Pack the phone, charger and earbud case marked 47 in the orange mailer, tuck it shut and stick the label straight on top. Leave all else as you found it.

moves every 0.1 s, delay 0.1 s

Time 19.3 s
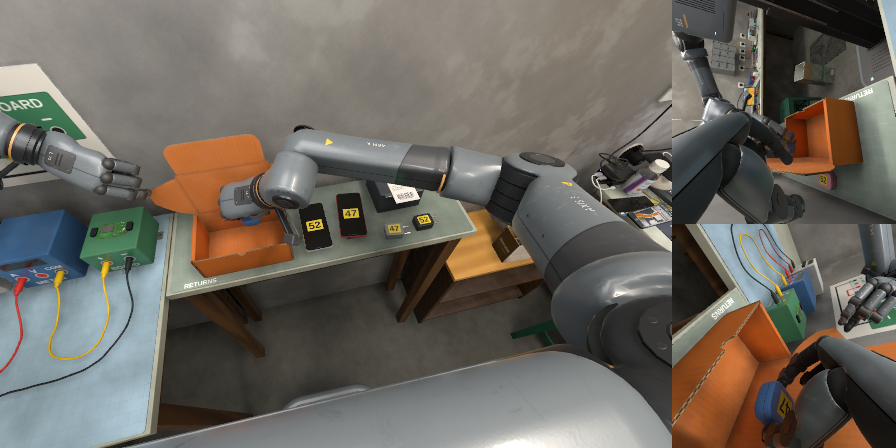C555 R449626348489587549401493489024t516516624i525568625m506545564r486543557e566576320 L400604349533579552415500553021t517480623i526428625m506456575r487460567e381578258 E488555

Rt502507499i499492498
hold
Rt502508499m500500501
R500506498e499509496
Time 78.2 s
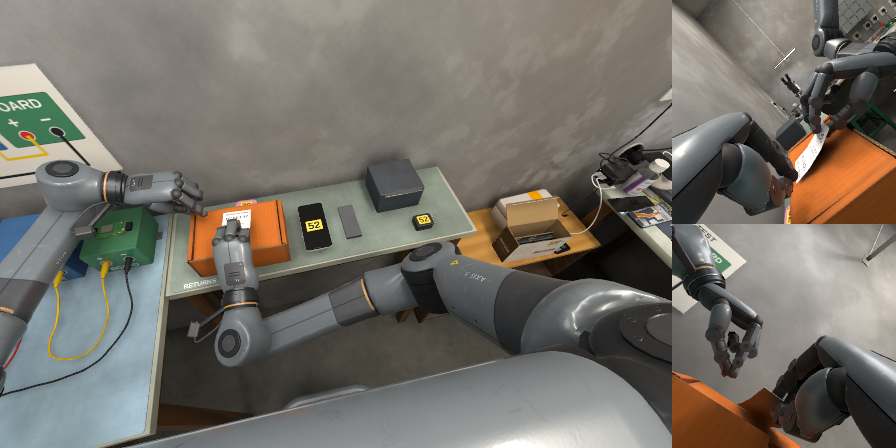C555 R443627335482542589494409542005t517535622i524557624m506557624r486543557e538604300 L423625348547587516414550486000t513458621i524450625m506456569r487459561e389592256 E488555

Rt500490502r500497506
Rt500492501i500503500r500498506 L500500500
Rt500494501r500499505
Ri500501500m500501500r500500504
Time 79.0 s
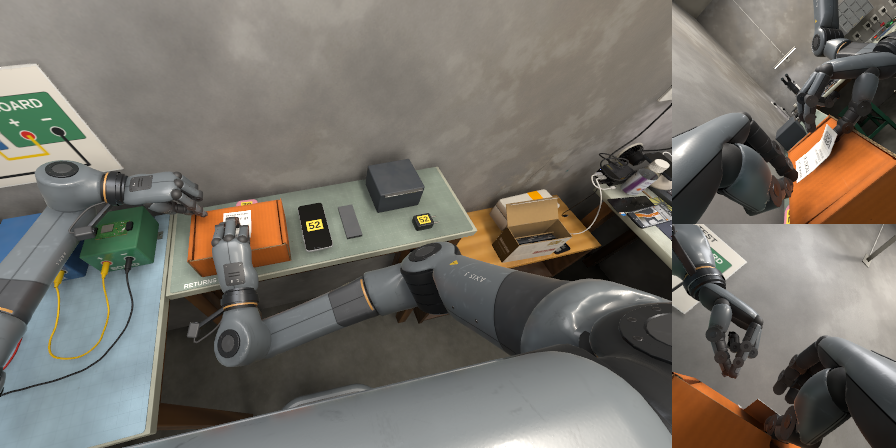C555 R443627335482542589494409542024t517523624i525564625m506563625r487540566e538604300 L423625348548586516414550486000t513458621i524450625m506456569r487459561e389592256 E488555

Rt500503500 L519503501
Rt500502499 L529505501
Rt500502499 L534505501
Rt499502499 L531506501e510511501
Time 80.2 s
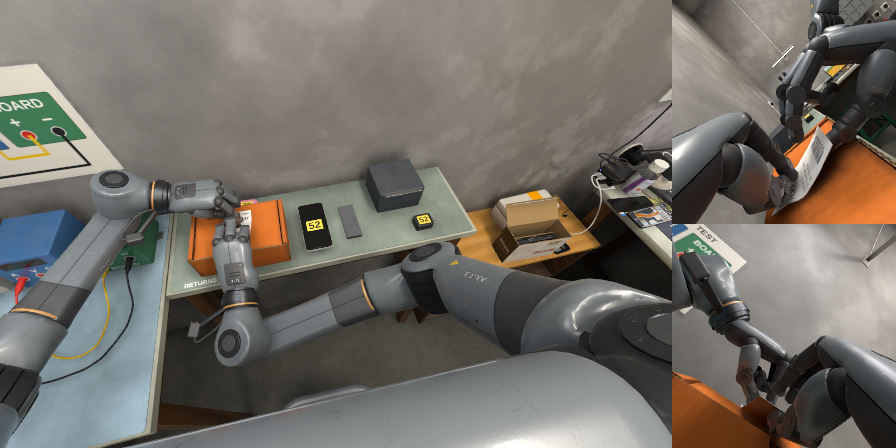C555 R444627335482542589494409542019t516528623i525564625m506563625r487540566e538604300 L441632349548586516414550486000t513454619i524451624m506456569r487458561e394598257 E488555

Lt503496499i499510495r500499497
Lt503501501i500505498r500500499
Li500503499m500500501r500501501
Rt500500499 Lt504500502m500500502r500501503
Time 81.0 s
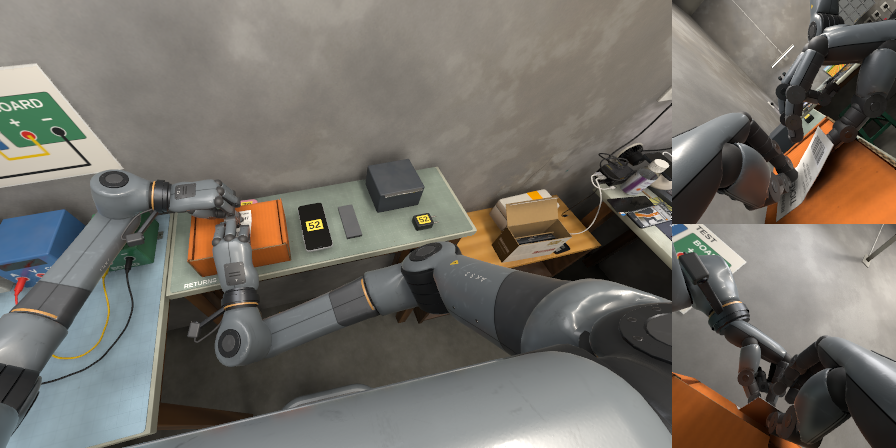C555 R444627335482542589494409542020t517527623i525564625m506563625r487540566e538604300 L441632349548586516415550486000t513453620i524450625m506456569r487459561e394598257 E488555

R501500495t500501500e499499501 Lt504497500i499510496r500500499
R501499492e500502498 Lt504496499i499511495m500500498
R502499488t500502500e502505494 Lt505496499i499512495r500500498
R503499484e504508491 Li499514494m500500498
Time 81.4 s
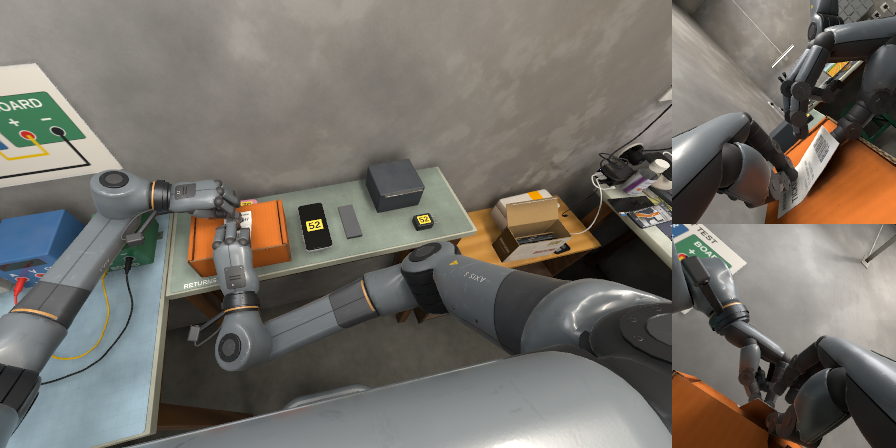C555 R444627333482542589494409542020t517527624i525564625m506563625r487540566e538604300 L441632349548586516415550486000t513451620i524450625m506456567r487459560e394598256 E488555

R503499481e505511487 Lt504502501i499509497m500500499
R502499484e505510488 Lm500500501r500500501
R501500493t500501500e502505493 Lt504501501i499506497m500500502r500500502
Rt500502500 Lt504500501i499508497
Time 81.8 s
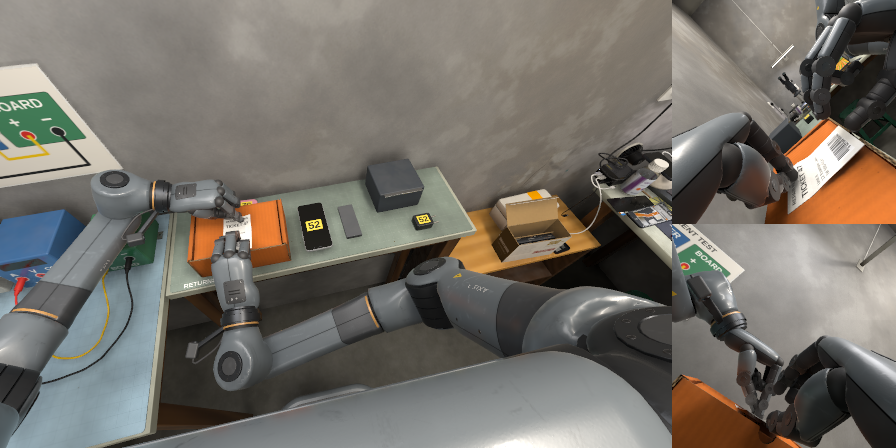C555 R445627326482542589494409542019t517529624i525564625m506563625r487540566e540608295 L441632349548586516415550486000t513452620i524450625m506456567r487459560e394598257 E488555

Lt504498500
L499504500t504498500i499510496
L499504500t504499500i499509496m500500499r500500499
Li499509496
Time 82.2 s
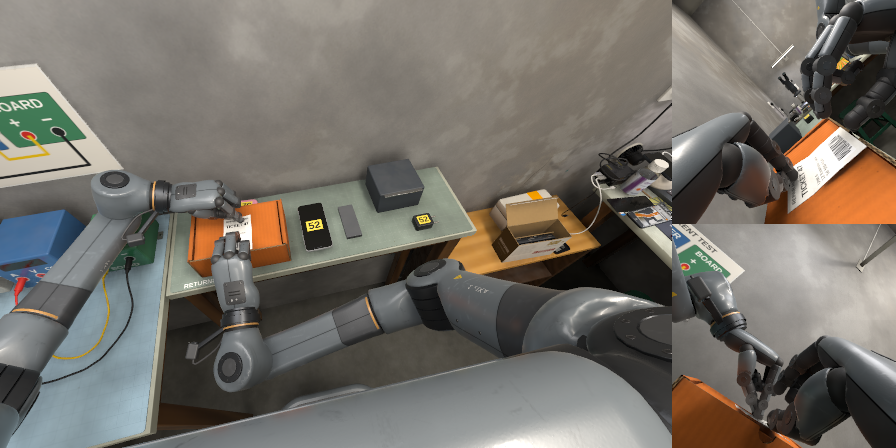C555 R445627326482542589494409542017t517530624i525564625m506563625r487540566e540608295 L441632349548586516415550486000t513452621i524450625m506456568r487459561e394598257 E488555

Lt504501501i499506498
Lm500501501r500500501
hold
Lt504503501m500500502
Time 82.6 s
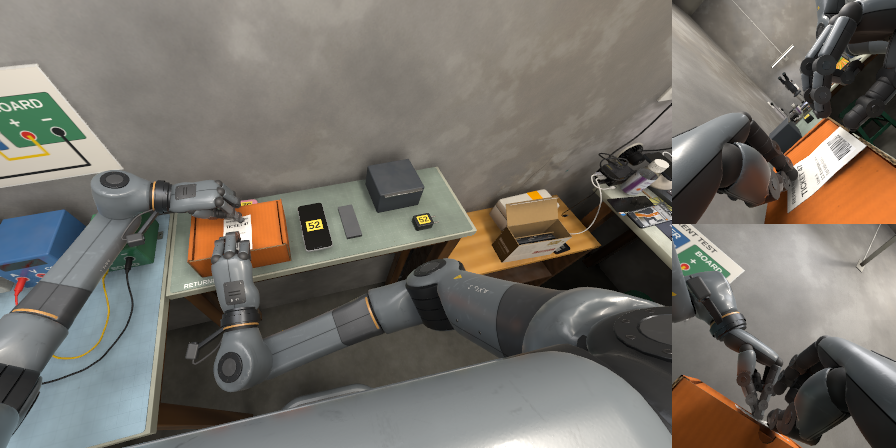C555 R445627326482542589494409542017t517530624i525564625m506563625r487540566e540608295 L441632349548586516415550486000t513452621i524449625m506456568r487459561e394598257 E488555

R501500501 Lr500500501
R502500500t500497500i500502500m500502500 L499504501t504501501i499508497
R509498490t500492500i501508500m500508500e511507492 L498503503t504498500i499510496
R519494482t500487500i501513500m500513500e523514484 L497503505t504501501i499507497m500500499
R532490488t500486500i501514500m500514500e535511488 L497503507i500506498m500501500
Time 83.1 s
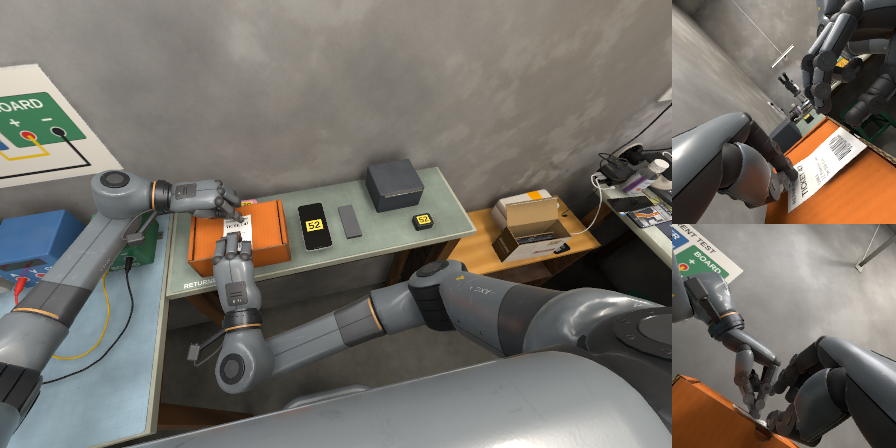C555 R447626325482542589494409542023t517527624i525566625m506566625r487540566e542609294 L441632350548586516415550486000t513452620i524450625m506456569r487459561e395598257 E488555

R541487497i501509500 L497503507i499507497
R544487501e546497499 L497503505i499509497
R544487502e547496494 Li500507497
R544486502 Li499509497
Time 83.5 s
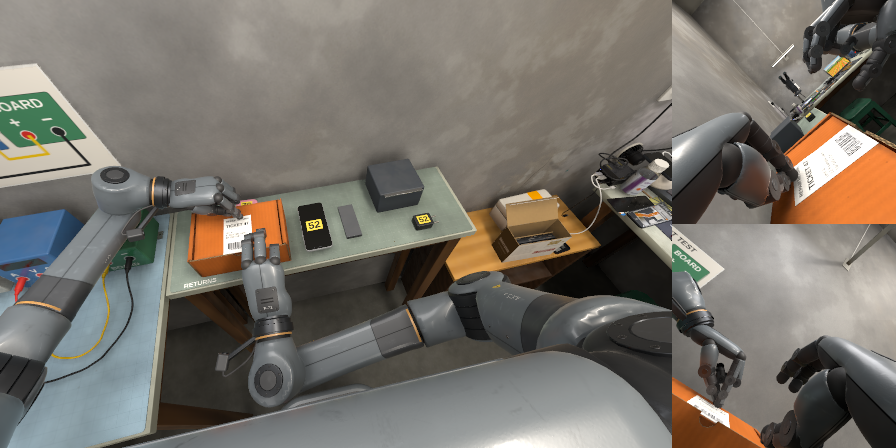C555 R463621321482543589494410542050t517514624i527580625m506580625r487540566e559611291 L440632352548586516415550486000t514452620i524450625m506457569r487459561e395597259 E488555

R542487502
R534490502
R525493502
R513496501
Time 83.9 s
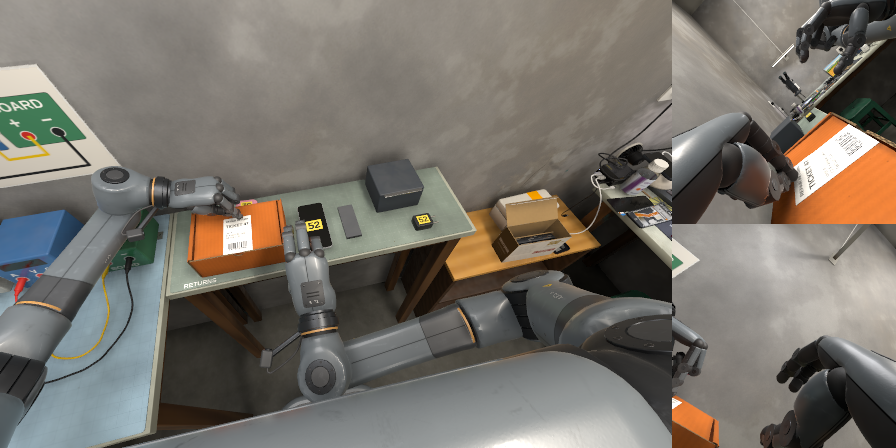C555 R481616322481543589494410542050t517513624i527580625m506580625r487540566e577607290 L440632352548586516414550486000t513452621i524450625m506457569r487459561e395597259 E488555

hold
hold
hold
hold
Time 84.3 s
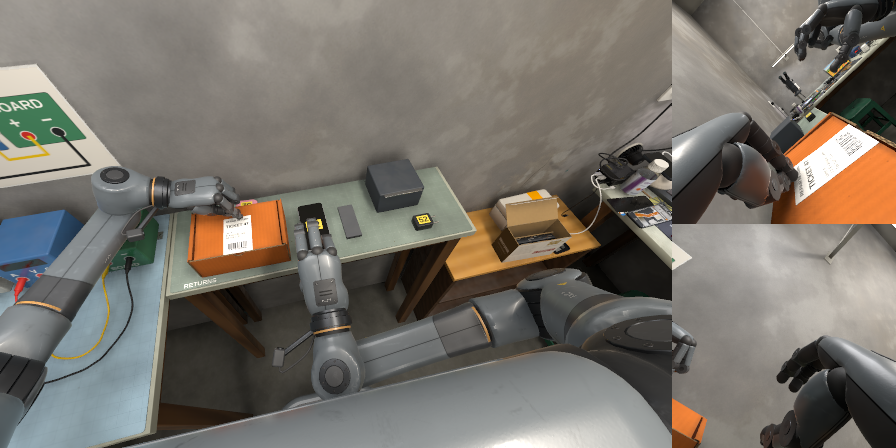C555 R485614322482542589494409542050t517513624i527580625m506580625r487540566e581605290 L440632352548586516415550486000t513452621i524450625m506457569r487459561e395597259 E488555

hold
L506504495
L513504490
L511504491i500506498
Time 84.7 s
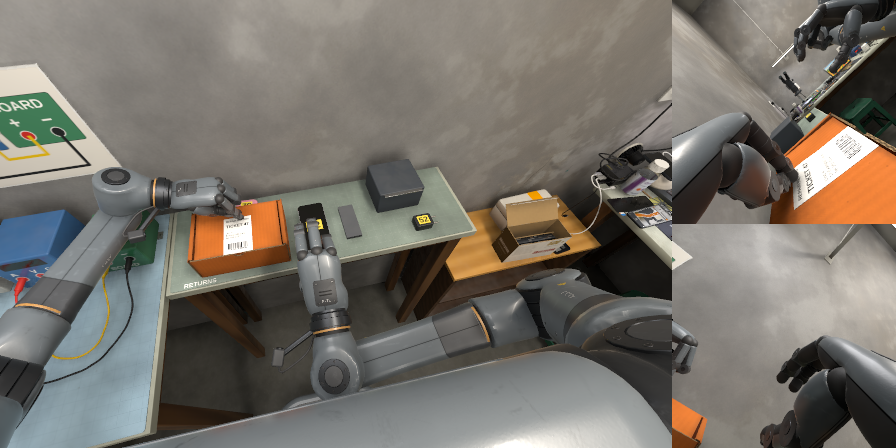C555 R485614322482542589494409542050t517513624i527580625m506580625r487540566e581605290 L442632350548586516415550486000t513453621i524451624m506457569r487459561e395598258 E488555

R501500500 L506504496i500507497
hold
Li500505498
Lt505498500i499506498
Li499507497m500499499r500500499
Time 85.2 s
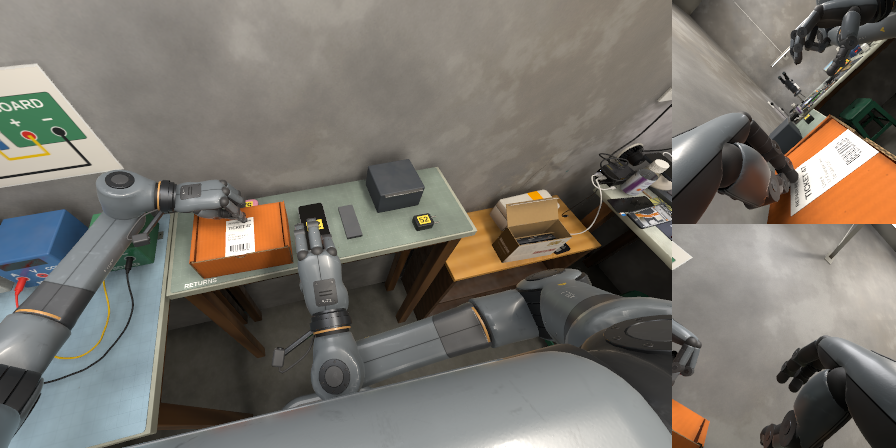C555 R485614322482542589494409542050t517513624i527580625m506580625r487540566e581605290 L444632349548586517414550486000t512453621i524451624m506457569r487459561e395598256 E488555

Lt505497500i499508497m500499498
Lt505496499i499509496r500500498
Lt506495499i499510496m500500498
Lt505497500i499507497
Lt505498500i499506497
L500504499t505506503i500497501m500501502r500500502
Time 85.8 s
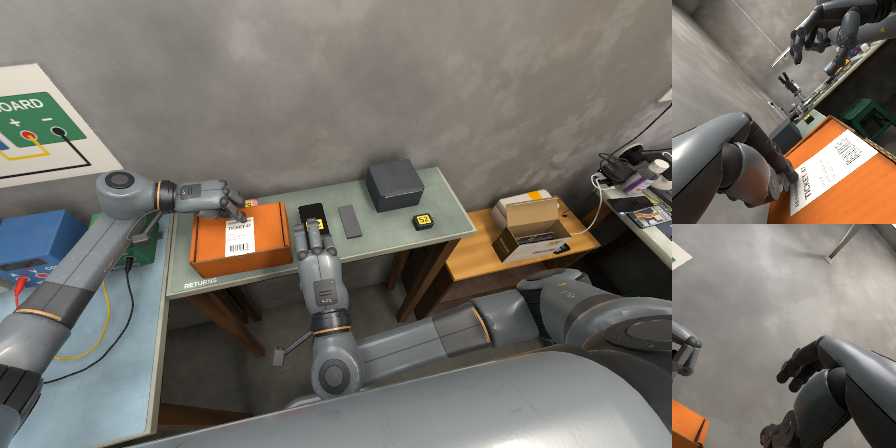C555 R485614322482542589494409542050t517513624i527580625m506580625r487540566e581605290 L444632349548586516414550486000t512453621i523453624m506456567r487459559e395598256 E488555

L493505498m500501505r500501504
R500500501 L485505496m500500506r500501505
L485505496t505503502i500503499m500500504
Lt504504502
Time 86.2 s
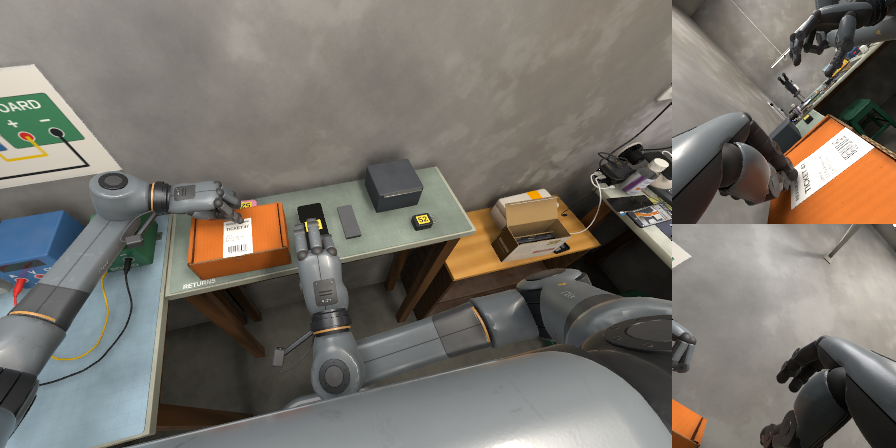C555 R484614322482542589494409542050t517513624i527580625m506580625r487540566e581605289 L440632348548586516414550486000t513452621i524449625m506456572r487460564e393598255 E488555

Lt504505502i500503499
L498504499t505499500i499513495
Lt504501500i499510496m500500499r500500499
Lm500500498r500500498
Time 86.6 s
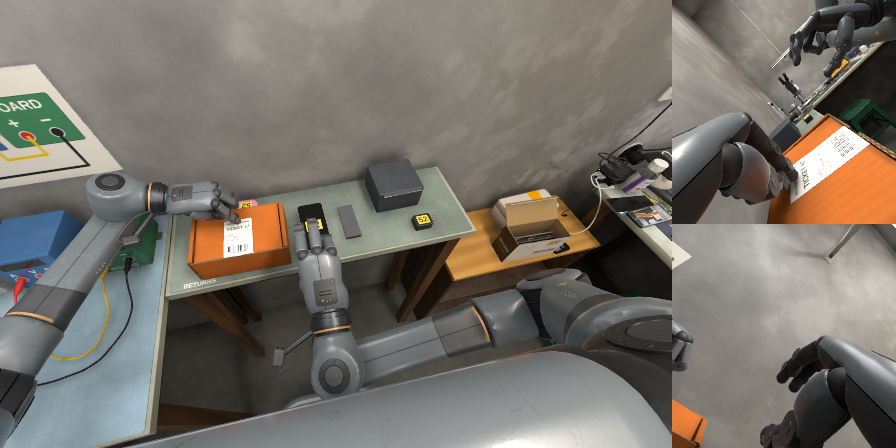C555 R485614322482542589494409542050t517513624i527580625m506580625r487540566e581605290 L439632348548586516415550486000t513451621i524451624m506456572r487460565e393598255 E488555

hold
L496504499t505500501
L488504497m500500499r500499499
L481504495
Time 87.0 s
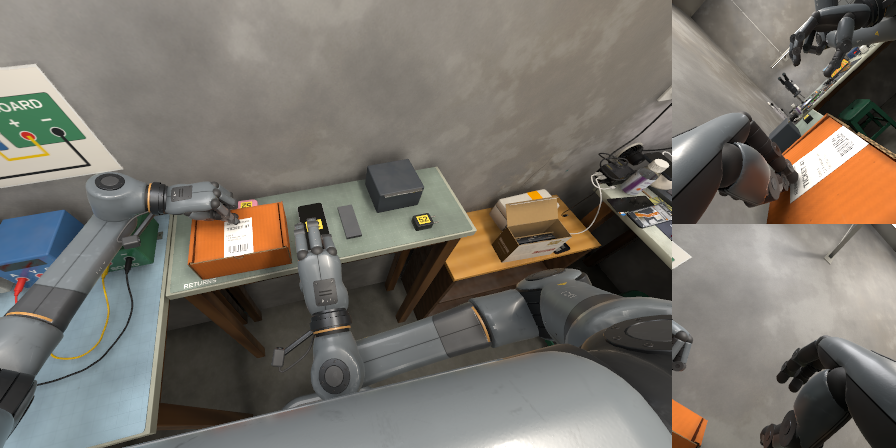C555 R485614322482542589494409542050t517513624i527580625m506580625r487540566e581605290 L439632348548586516415550486000t512452621i524453624m506456571r487460563e393598255 E488555

L485504496
hold
hold
hold
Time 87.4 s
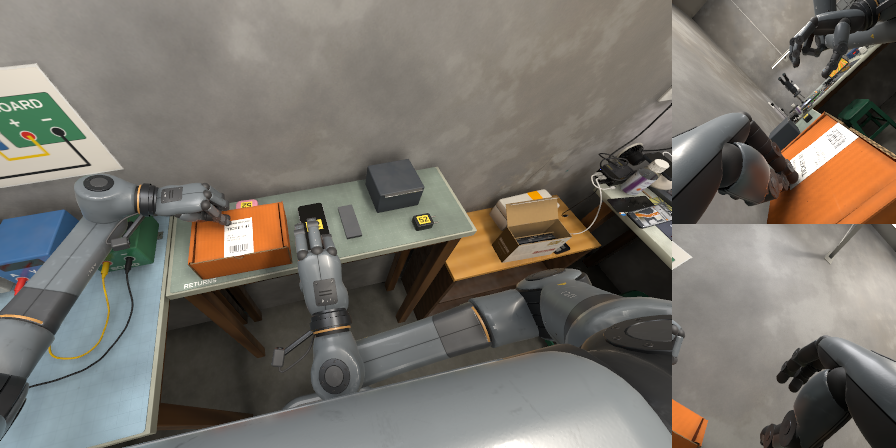C555 R485614322482542589494409542050t517513624i527580625m506580625r487540566e581605290 L435632347548586516415550486000t512452621i524453624m506456570r487459562e392597254 E488555

hold
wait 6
L498504498
L499504492
L501504485
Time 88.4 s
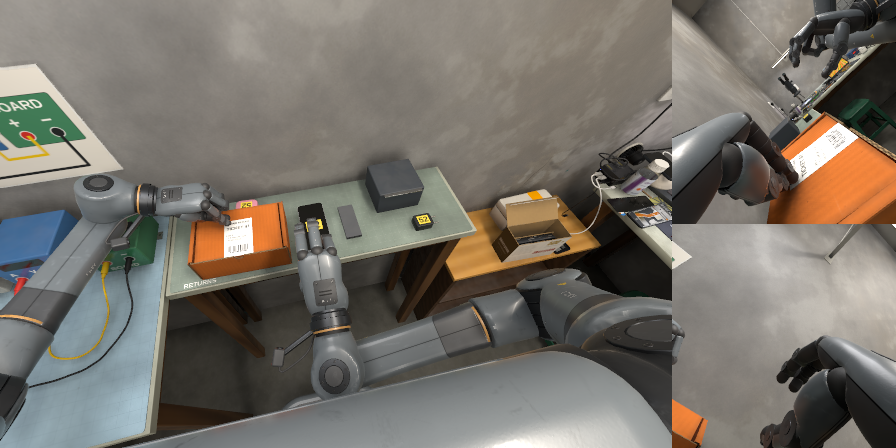C555 R485614322482542589494409542050t517513624i527580625m506580625r487540566e581605290 L435632347548586517415550486000t512452621i523453624m506456570r487459562e392597254 E488555

L502505480
L502505481t505506502i500498501
L502505488t506499500i500506497
Lt505506502i500497501m500500501r500501501
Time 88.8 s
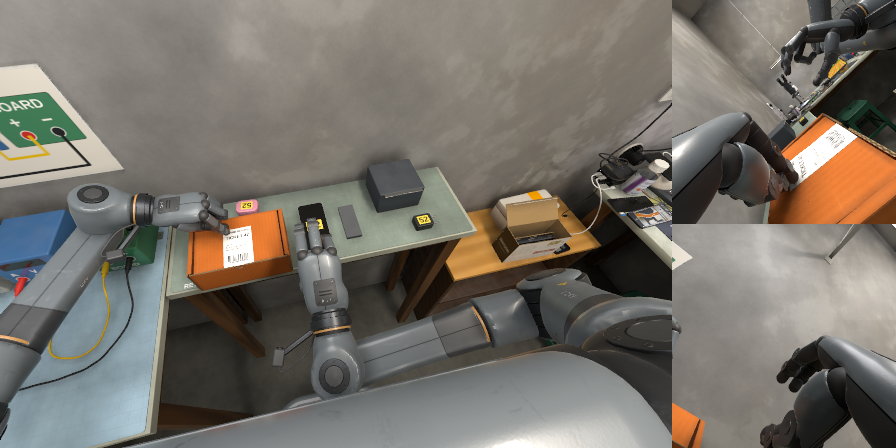C555 R485614322482542589494409542050t517513624i527580625m506580625r487540566e581605290 L436632340548586517414550486000t512453621i524452624m506456570r487459562e390598248 E488555

L501505498m500500502r500501502
Li500498501m500500501
Lt506501501i500503499m500500501
Lt506500501i500505498
Lt506499501i500506498m500500499r500500499
Li499508497
